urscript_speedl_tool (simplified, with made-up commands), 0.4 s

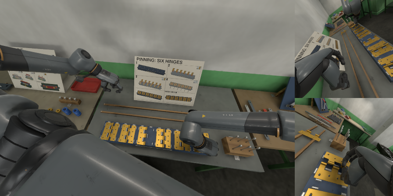R 287 614 139, 10 99 8, 94 -7 -34, 0, tips 16 37 108, 25 54 109, 6 45 64, -14 43 57. L -190 495 407, -2 100 -7, -100 -2 -4, 15, tips 17 -24 108, 26 -68 109, 6 -44 75, -13 -40 67. Base. Head 26 54. Camera 675, 0 81 59, 100 0 0

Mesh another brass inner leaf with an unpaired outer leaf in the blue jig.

right: speedl(in_tool([-0.004, -0.002, 0.027, 0.05, 0.03, 0.01]), a=5)
right: rq_move(255)
right: set_thumb([0.000, 0.000, 0.000])
right: set_index([0.000, 0.000, 0.000])
right: set_middle([0.000, 0.000, 0.000])
right: set_ring([0.000, 0.000, 0.000])
left: speedl(in_tool([0.000, 0.000, 0.000, 0.00, 0.00, 0.00]), a=5)
left: rq_move(213)
left: set_thumb([0.000, 0.000, 0.000])
left: set_index([0.000, 0.000, 0.000])
left: set_middle([0.000, 0.000, 0.000])
left: set_ring([0.000, 0.000, 0.000])
set_base([0.000, 0.000, 0.000])
set_head([0.00, 0.00])
